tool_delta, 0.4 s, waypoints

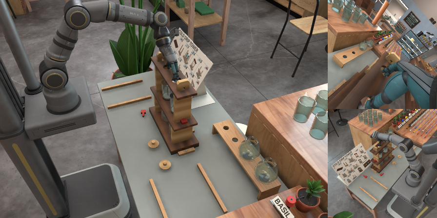R 18 675 975, 2 100 1, 34 0 -94, 76, tips 13 -4 104, 18 85 106, 4 83 105. Base. Camera 1011, -2 67 74, 100 3 0

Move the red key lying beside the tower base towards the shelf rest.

R452454475501498505490t500507500i500494500m500496500 B500500500
